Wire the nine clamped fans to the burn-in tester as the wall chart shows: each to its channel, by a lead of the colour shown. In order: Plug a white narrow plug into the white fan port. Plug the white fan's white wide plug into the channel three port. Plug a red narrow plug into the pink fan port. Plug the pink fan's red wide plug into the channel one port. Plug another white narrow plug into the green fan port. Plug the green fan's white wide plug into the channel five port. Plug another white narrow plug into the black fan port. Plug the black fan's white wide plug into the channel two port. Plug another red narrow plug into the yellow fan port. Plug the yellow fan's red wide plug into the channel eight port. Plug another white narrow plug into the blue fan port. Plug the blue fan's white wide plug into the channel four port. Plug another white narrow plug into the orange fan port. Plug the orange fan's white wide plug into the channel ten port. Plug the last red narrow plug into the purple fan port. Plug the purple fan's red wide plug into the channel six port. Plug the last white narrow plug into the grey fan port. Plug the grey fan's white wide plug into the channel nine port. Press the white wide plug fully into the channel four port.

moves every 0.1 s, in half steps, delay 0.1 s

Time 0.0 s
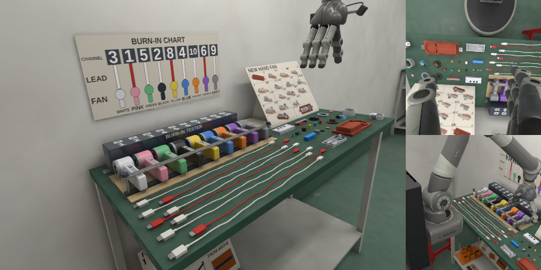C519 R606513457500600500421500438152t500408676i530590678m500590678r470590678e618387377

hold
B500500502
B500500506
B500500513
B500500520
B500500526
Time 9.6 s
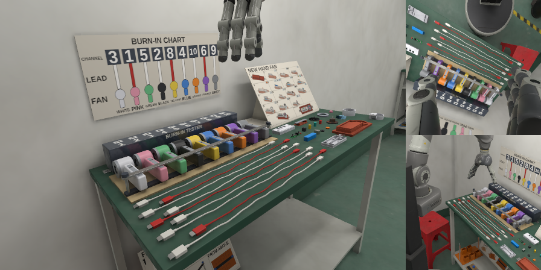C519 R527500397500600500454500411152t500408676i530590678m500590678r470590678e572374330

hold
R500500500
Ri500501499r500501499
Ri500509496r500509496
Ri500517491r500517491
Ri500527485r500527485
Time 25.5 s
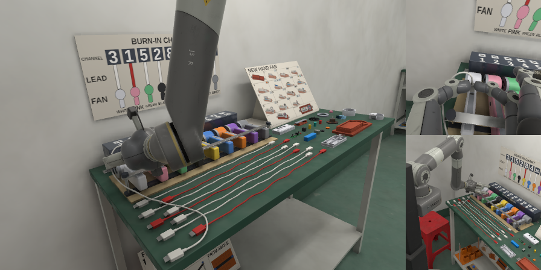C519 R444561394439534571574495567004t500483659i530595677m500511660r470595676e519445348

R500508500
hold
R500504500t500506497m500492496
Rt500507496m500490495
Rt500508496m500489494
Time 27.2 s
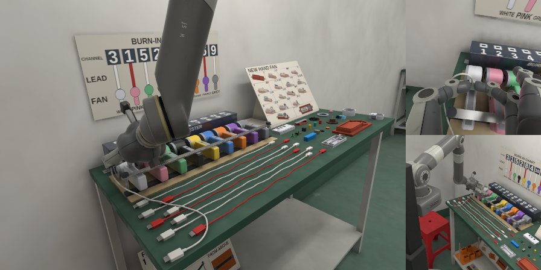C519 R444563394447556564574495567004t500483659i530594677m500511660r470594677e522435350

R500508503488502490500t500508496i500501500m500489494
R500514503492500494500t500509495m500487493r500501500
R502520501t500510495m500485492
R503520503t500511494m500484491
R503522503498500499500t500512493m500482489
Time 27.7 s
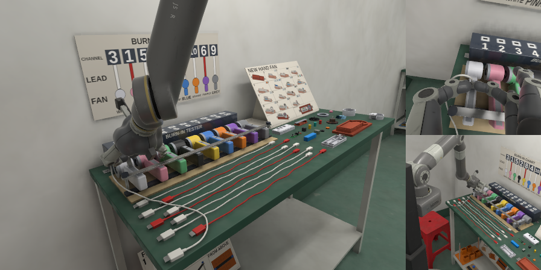C519 R443564394452566558574495567004t500483659i530594677m500511661r470594676e524432351

Rm500481489
hold
hold
R502514501
R502510501
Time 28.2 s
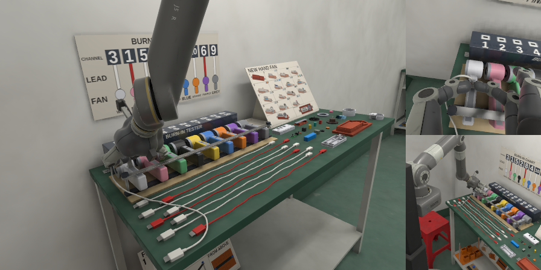C519 R444565394452567557574496567004t500483658i530594677m500511661r470594677e524432351

R500504500
R499500502
R499496502
R499494502
Rt500509495m500486492
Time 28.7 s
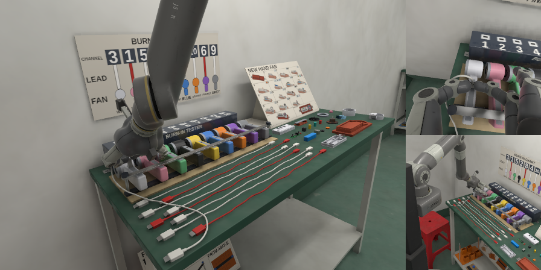C519 R444565394453567557574496567004t500483659i530594677m500511661r470594677e524432351

Rt500511494m500484490
Rm500483489
Rt500513493m500481488
Rt500512493i500501500r500501500
R500498500t500508494i500508496m500487491r500508496
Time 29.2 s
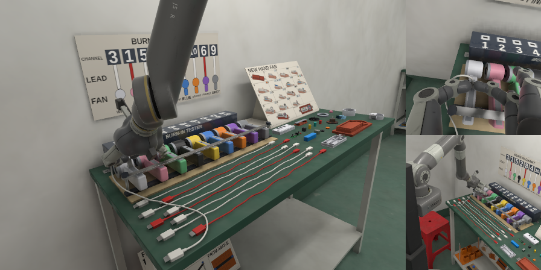C519 R444564394453567557574495567004t500484659i530594677m500511661r470594677e524431351

R500500500t500501498i500518490m500498496r500517491
Rt500495499i500528482m500507498r500528482
Rt500495500m500508499
Rt500495500m500509501r500512491
Ri500504496m500504501r500505496
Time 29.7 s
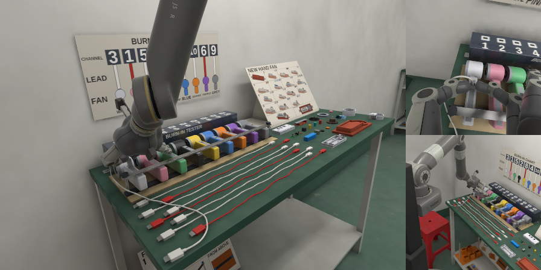C519 R443564394452567557574495567011t500481658i530620661m500516659r470620661e524431351

Ri500503497m500501500
Ri500504496
R503498497r500502498
R506492492
R512482486
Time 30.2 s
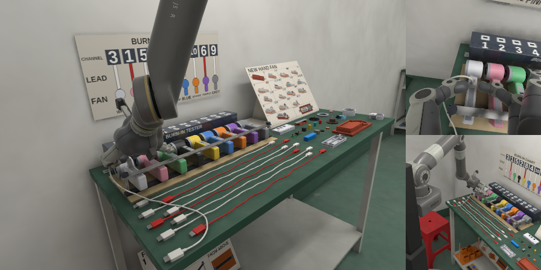C519 R444564394453567557574495567017t500479658i530621660m500519660r470623659e524431350

R518470479
R526464467496502499500t500492500m500508500r500503497
R534462453490504499500t500484501m500517502
R543466442484506500500t500484502
R551470433476508501500t500489502m500510502
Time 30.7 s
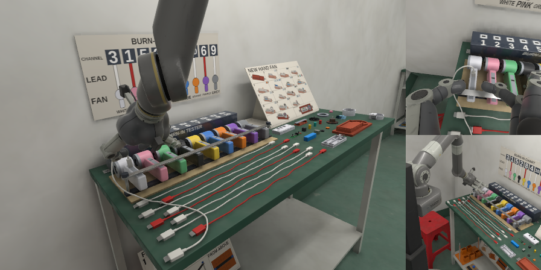C519 R451555384453570555575499566036t500470658i530622660m500530661r470623659e527421348

R552474429472508500500e540442502
R552476432472510500500
R547480435472512500500
R542486441473516501500
R534492450473518501500
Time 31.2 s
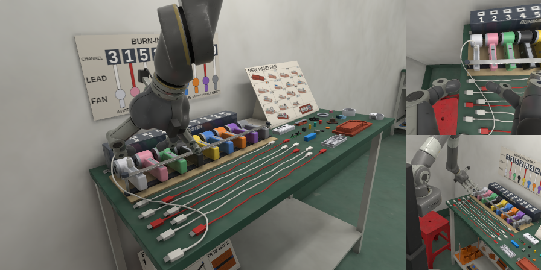C519 R465549365457581540581515556051t500462660i530622660m500536662r470622659e537405347

R528498458472520500500
R523502467472524500500
R518506473474526499500
R514508478474526499500
R514510478474526499500
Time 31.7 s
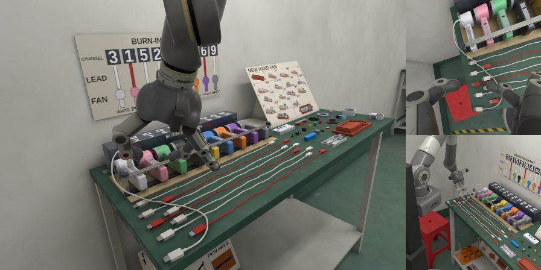C519 R472549355464589527591527531051t500462660i530622660m500536662r470622659e542400346

R514510478476526501500
R514510478476528501500e507502516
R514510478474528499500
R515510479473526501500
R515510479475526502500t500509498i500503497m500492498r500502498
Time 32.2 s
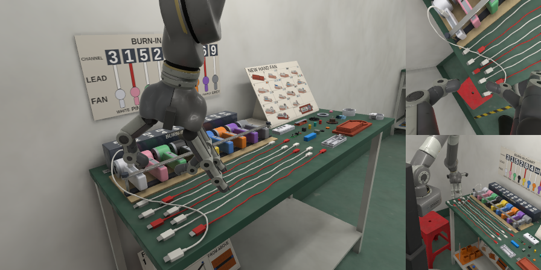C519 R476552348469594514595531499051t500462660i530622660m500536662r470622659e543400349

R515510479476526501500t500513498m500488498
R514510478474526499500
R514510478474526499500t500509499
R515510479476526501500t500503499m500498499
R515514479476526501500t500502499i500503497m500495498r500502498
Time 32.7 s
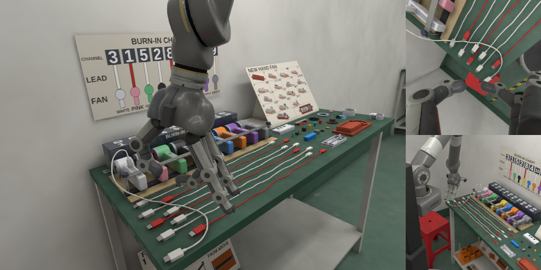C519 R480555342470595499590528467027t500474658i530621661m500524661r470621660e545401354

R517520477474526499500i500504496m500496500r500503497
R515528479476526498500t500499499i500504496m500498499
R514540480478524495500t500504498i500502498m500493497r500502499
R514550478480522493500t500502500i500505496m500499500r500504496
R512556479479522490500t500502499i500504497m500496499r500503497
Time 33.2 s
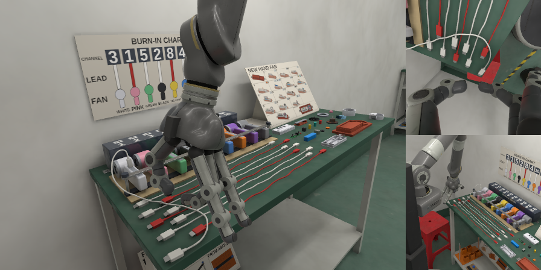C519 R484563336471595486579515441019t500476657i530619662m500518658r470621660e544406358

R511560481482520490500t500500501i500505495m500503502r500503497
R510552488485516493500t500500501
R505536488488510495500
R504518493494506498500
R504506501
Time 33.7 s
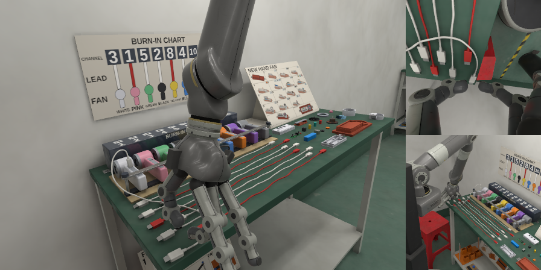C519 R486576331475594476569500428020t500477658i530624657m500520660r470624657e543423371

R500500500500500500500
hold
hold
hold
R498504496500502500500
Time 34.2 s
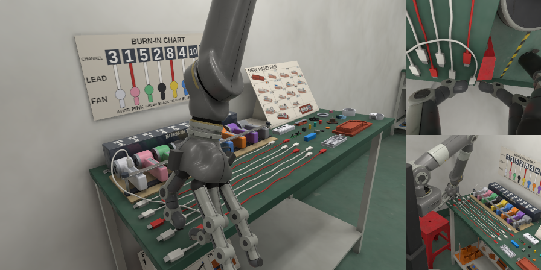C519 R486576331475594476569500428020t500477658i530624657m500520660r470624657e542423371

R498510496500506500500
R498518493501508498500
R495522490501510498500
R494520492500512500500
R494520495500510500500
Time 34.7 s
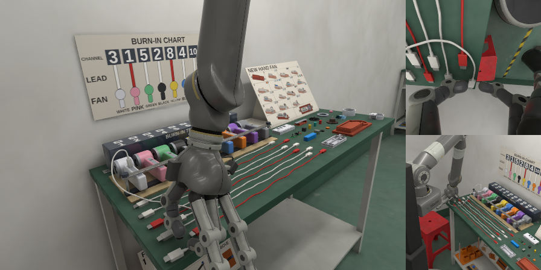C519 R485580329474594478564500423020t500477658i530624657m500520660r470624657e532421357

R497520497
R498516499503502500500
R500510500
R501508498500500500500
hold
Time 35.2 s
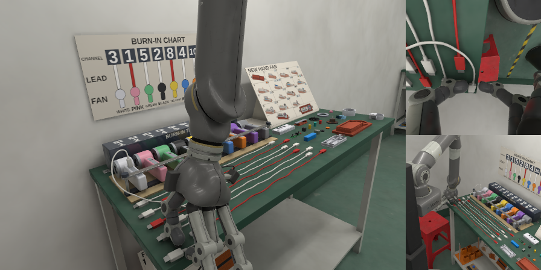C519 R485584329473594480561501420019t500477657i530624657m500520660r470624657e526423347

Rt500504500m500496500
Rt500505501m500495500
Rm500495500
Rt500504501m500495500
Rt500503500m500495500
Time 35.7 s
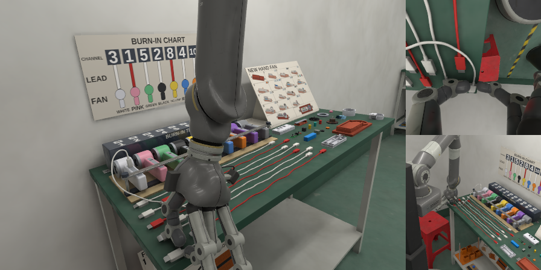C519 R484584329472594480561501421010t500482657i530624657m500516660r470624657e525423346

Rt500498500m500499500
Rt500500499i500498502m500497498r500498502
Rt500502498i500495505m500495497r500493506
Ri500493506r500493506
R503504500t500503499i500492506m500494498r500492506
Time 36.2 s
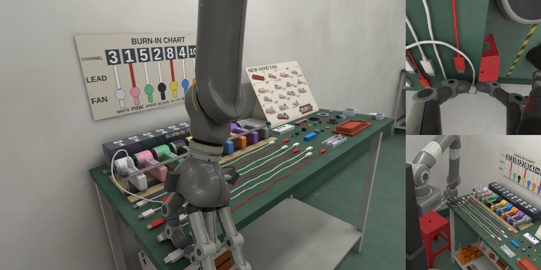C519 R484584329472594480561501421009t500482657i530622659m500515660r470621660e525423346

R503500500i500492506r500492506
R503494500i500492506r500492506
R500486500i500492505m500496498r500492505
R500478500t500502499i500492505m500498498r500492505
R502476501
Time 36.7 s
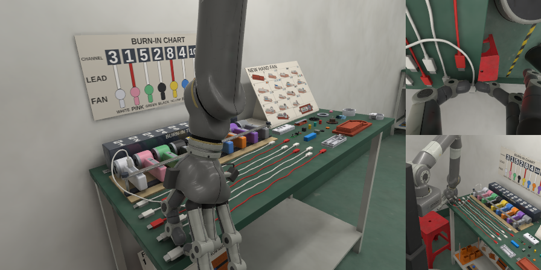C519 R485582329473594479561500421008t500482658i530609669m500514660r470609669e527422348

R501480498i500499501r500499501
R500486500i500502499m500498499r500502499
hold
Ri500503498r500503498
hold
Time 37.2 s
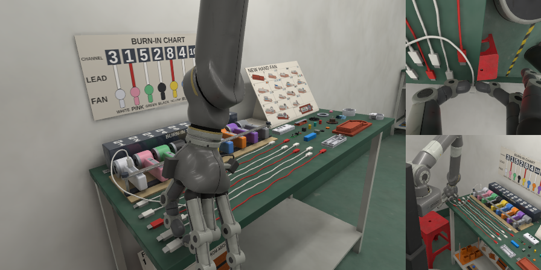C519 R485578329473594479561500421009t500482658i530608669m500514660r470608670e530418351

hold
R500488503504496501500t500504498i500499501m500495498r500499500
R499472504509492502500i500493504m500494497r500494504
R498450506514486502500i500492505r500492505
R497432510519480503500i500492504r500492505
R496422515523476504500t500505498i500493503m500493497r500494503
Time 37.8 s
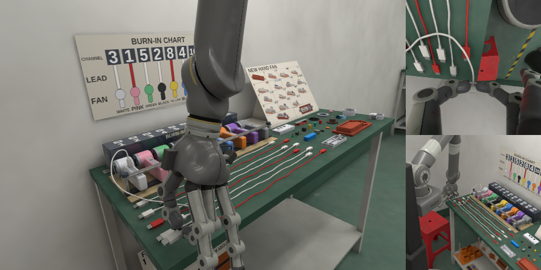C519 R484572330473595483566506425008t500482658i530605671m500514660r470605671e532412346

R497418516525474505500t500506497i500494503m500491496r500496502
R496418515525474505500i500495502m500490495r500496502
R494422519526476504500t500507496m500488494r500496502
R494428526526476504500t500508496i500498501m500487493
R491434529526476501500t500509495m500486492
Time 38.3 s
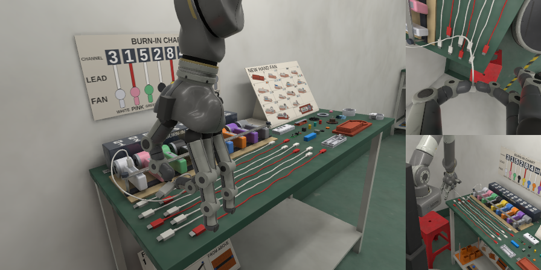C519 R483550335471596499581524446008t500483658i530595676m500514660r470597675e544394339

R486442538527476499500r500498500
R484450547527478499500m500485492
R480458554528480500500i500499500
R477466559528482500500
R474476567530482499500
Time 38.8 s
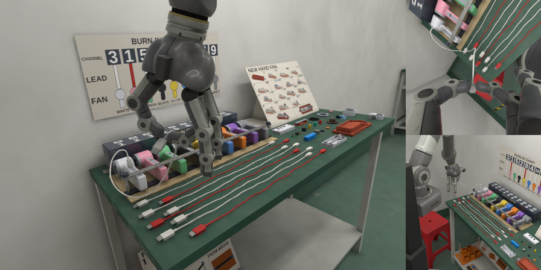C519 R479534347468593517590535473008t500483658i530595676m500514660r470594676e554386339

R474482577531482497500
R470486582531484497500
R467490585534484497500
R469494586534484497500
R470494588533486499500
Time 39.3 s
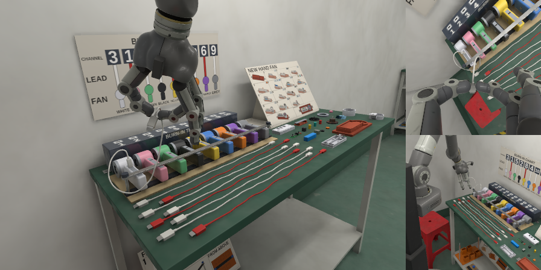C519 R471529369466586538593537500008t500483658i530594676m500514660r470594676e551388338

R470494588533486499500
R469494586534484497500
R469494586534484497500
R470494588534484497500
R470496588531484497500
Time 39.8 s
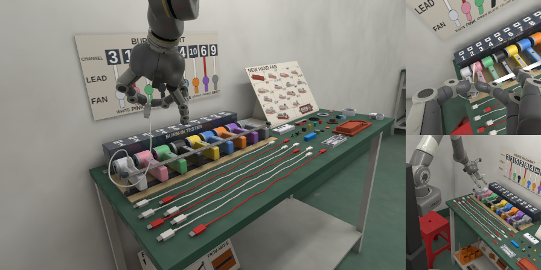C519 R463527394461573557592529525008t500483658i530594676m500514660r470594676e544395342

R472498586531484497500e480540536
R471504580531484497500
R474510577530486499500
R475516573528486498500
R477524567525488498500
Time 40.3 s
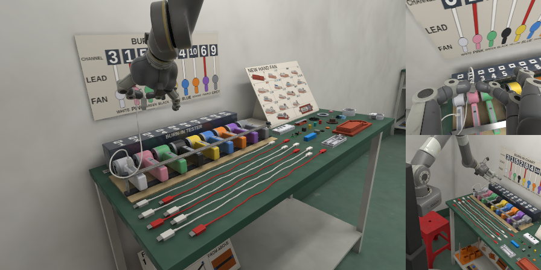C519 R454527417454555569588516545008t500483658i530594676m500514660r470594676e538406350

R480532561524488497500
R482540555521490497500
R481546550518490497500
R483550545518490497500
R485550542517492496500
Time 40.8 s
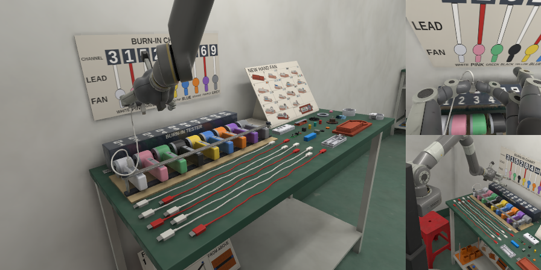C519 R448535434448542575582501557008t500483658i530594676m500514660r470594676e532423358

R489548538514494496500
R492542525511496499500
R497538516507496501500
R499532507503498500500
R500524503t500507496i500500501m500490495
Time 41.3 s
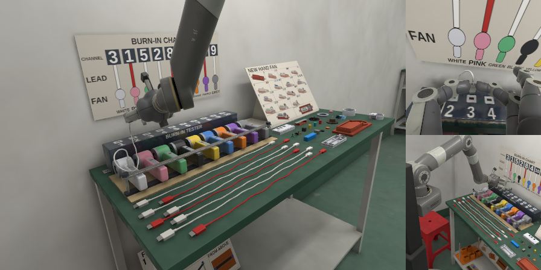C519 R445547443445534576579492561008t500483658i530594676m500514660r470594676e528440362

R501518498t500505497i500499501m500493497r500499501
R501512498r500500501
hold
Ri500500499
hold
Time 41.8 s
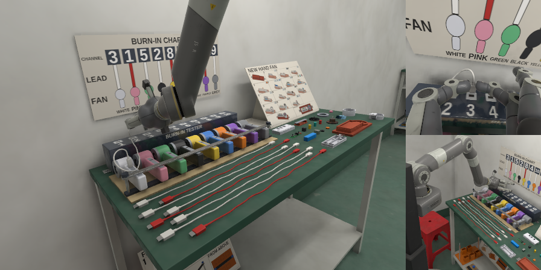C519 R445551443445534576579491561008t500483658i530594677m500514661r470594677e527444363

R500500500
hold
R500502500
R500504500
R500506500
R500510500
R500512500
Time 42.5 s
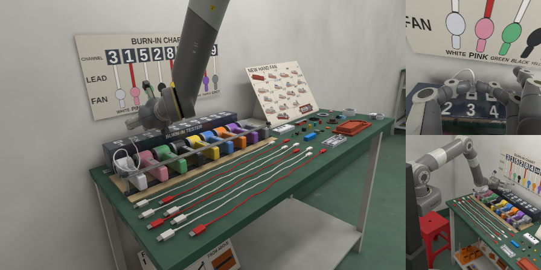C519 R445552443445534576579491561008t500483658i530594676m500514661r470594677e527444363

R500510500
R500508500
R502508501
R500508500
R500506500
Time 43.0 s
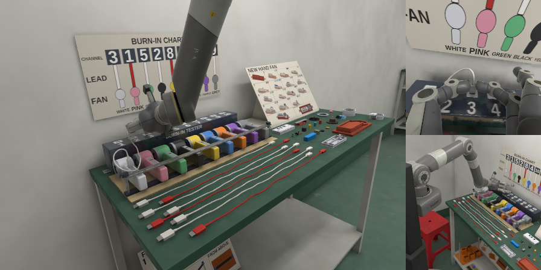C519 R445555443445534576579491561008t500483658i530594676m500514661r470594677e527447363

Rm500492496r500500499
Rt500506497i500501500m500490495
Rt500507497m500489494
Rt500508496m500487493
Rt500510495m500484491r500501500
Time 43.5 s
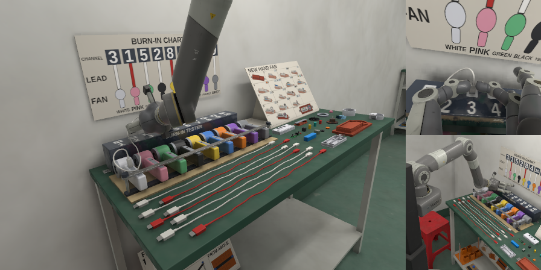C519 R445555443445534576579491561008t500483658i530595676m500514661r470594676e527447363

R502502501497500497500t500512493m500481488
R502502501492500494500m500480488
R502502501486502488500i500499501m500482489
R502502501480504486500t500508496i500498501m500487493r500498501
R500502503477502483500t500506496m500489494
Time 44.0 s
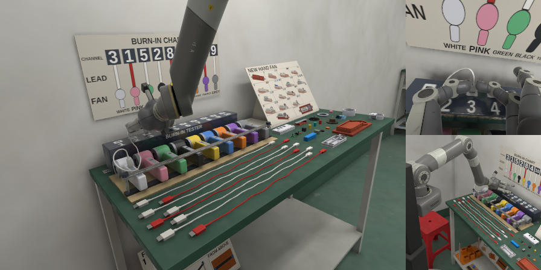C519 R445555443448543574579491561008t500483658i530595676m500514661r470595676e527444363

R500502503476502479500t500506497i500499500m500490495
R502502504476504479500t500507496i500501500m500488493r500500499
R503504503476504482500i500501500m500489494r500499500
R507512504482502484500m500488493r500501500e464510438
R509512502486502488500t500509495m500486492r500501500e456526428
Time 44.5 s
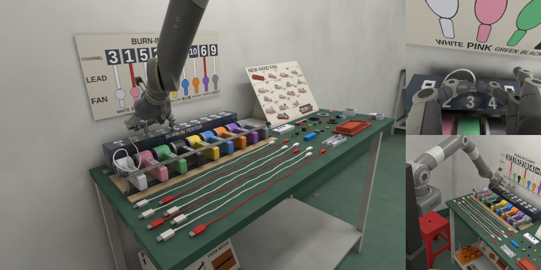C519 R445556444459566563579492560008t500483658i530594676m500514661r470593676e525438357

R500504500492502494500t500510495m500484492
R499508507494502495500t500512494m500483491
R507514511492502494500t500513493m500481489e456574413
R503508505495500493500m500480489e462584421
R492498501495500493500e474578438
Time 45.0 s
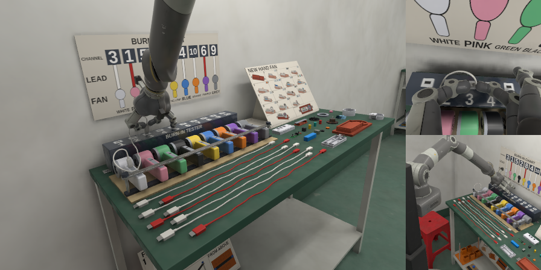C519 R446556444463574557579493561009t500482658i530594677m500514660r470594677e514448337

R489500501491500489500e488562474
R494504500489502488500e499536502
R499514502494502492500
R502520501
R503526500
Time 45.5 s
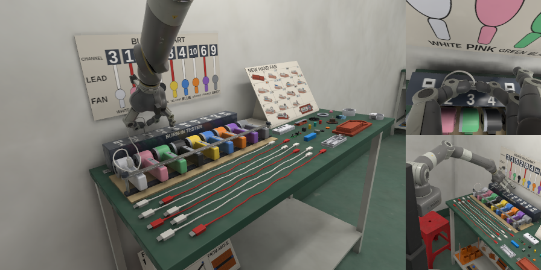C519 R445556444469580551579491561008t500483658i530594677m500514660r470594677e511460331

R502530501
R502530501
R503526503
hold
hold
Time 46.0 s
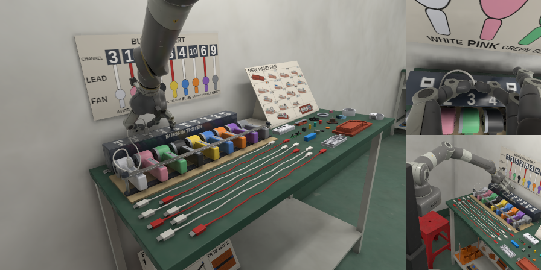C519 R445558444470580551579491561008t500483658i530594677m500514660r470595676e511462331

R503522503
R502524504
R502526504
R502528504
hold
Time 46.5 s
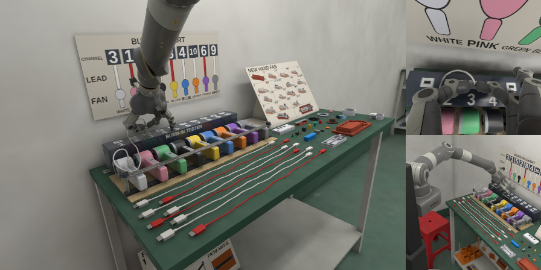C519 R445558444470580552579490561008t500483658i530594677m500515660r470595676e511462331

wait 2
R502524504
R503518503
R502512501
R502506501
R502500501
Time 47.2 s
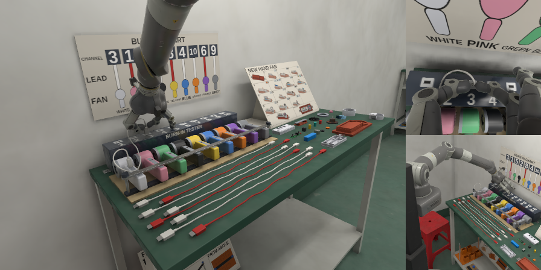C519 R445558444470580551579491561008t500483658i530594677m500514660r470594676e511462331

R500498500
R500496500
Rt500510494m500485491
Rt500508495i500499500m500487493r500499500
Rt500506496m500490494
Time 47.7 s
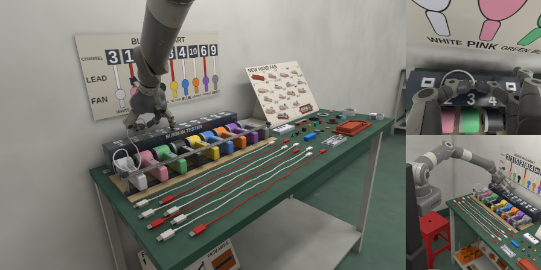C519 R445557444470580551579491561008t500483659i530593677m500514661r470594676e511461331

hold
Rt500505497i500501500m500492496
Rt500502499m500497499
R500500500t500499500i500500501m500501500
Rt500498500i500499500m500502500
Rt500496500m500504500
Rt500495500m500505500
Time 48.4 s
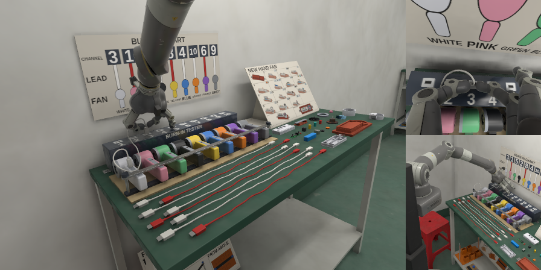C519 R445557444470580551579491561010t500482658i530593677m500515661r470593676e511461331

Rt500495500i500515492m500506500r500515492
Ri500517491m500504499r500521489
Ri500522488r500518490
R501498498i500518488r500517489
R505492494i500513490r500512491
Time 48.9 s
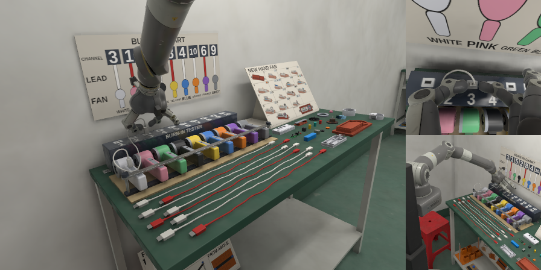C519 R445557444470580551579491561021t500477658i530614666m500521660r470613666e511461331

R508482488i500505495r500509493
R510468482i500505496r500504496
R515456476t500494500i500503497m500506500r500503497
R526450467t500486501m500515502e498448459
R533448457t500486502i500505496r500504496e503436450
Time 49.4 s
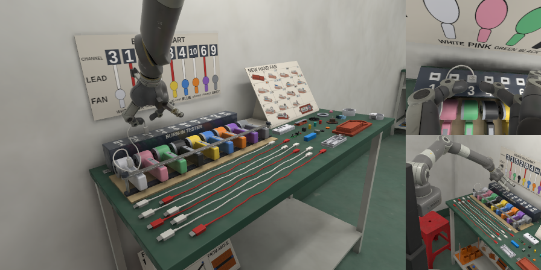C519 R448549439469580551579491561026t500474658i530619662m500524660r470621660e511452326

R540448453500500497500i500507494e507432448
R543454455505498494500
R545470462512496489500r500503497
R545482472517494483500
R544490479521492478500
